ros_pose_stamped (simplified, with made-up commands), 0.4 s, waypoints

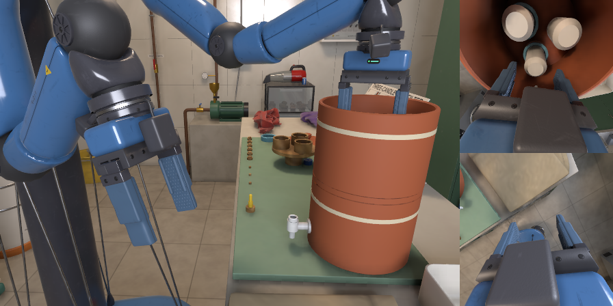R 426 -302 1028, 34 -6 -94, -9 -100 3, 75. L 660 -6 1086, 2 -1 -100, 97 -24 2, 75. Base. Camera 610 -586 1223, -32 89 -33, 94 33 -1
right_pose: {position: {x: 0.4263, y: -0.3018, z: 1.0285}, orientation: {x: 0.984, y: -0.041, z: 0.175, w: 0.021}}
right_gripper: {position: 0.0752}
left_pose: {position: {x: 0.6596, y: -0.0063, z: 1.0857}, orientation: {x: 0.789, y: 0.615, z: 0.005, w: 0.009}}
left_gripper: {position: 0.0751}
base: {forward: 0.0000, left: 0.0000, turn_left: 0.000}

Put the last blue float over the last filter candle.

right_pose: {position: {x: 0.4259, y: -0.3016, z: 1.0289}, orientation: {x: 0.984, y: -0.041, z: 0.175, w: 0.021}}
left_pose: {position: {x: 0.6650, y: 0.0173, z: 1.1441}, orientation: {x: 0.799, y: 0.585, z: 0.079, w: 0.112}}
left_gripper: {position: 0.0861}
base: {forward: -0.0001, left: -0.0001, turn_left: -0.001}
